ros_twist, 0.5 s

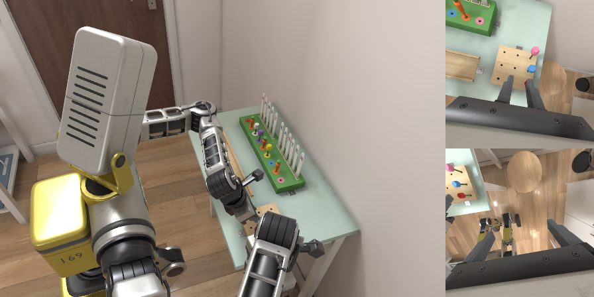R 298 -286 261, 0 0 -100, 0 -100 0, 110. L 400 -50 125, 50 -4 -87, -7 -100 0, 27. Base. Camera 114 -502 947, 26 64 -72, 93 -37 1

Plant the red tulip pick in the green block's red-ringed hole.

right_twist: {linear: {x: 0.000, y: 0.000, z: 0.000}, angular: {x: 0.00, y: 0.00, z: 0.00}}
right_gripper: {position: 0.110}
left_twist: {linear: {x: -0.021, y: -0.048, z: -0.004}, angular: {x: 0.00, y: 0.00, z: 0.00}}
left_gripper: {position: 0.027}
cmd_vel: {linear: {x: 0.000, y: 0.000}, angular: {z: 0.000}}
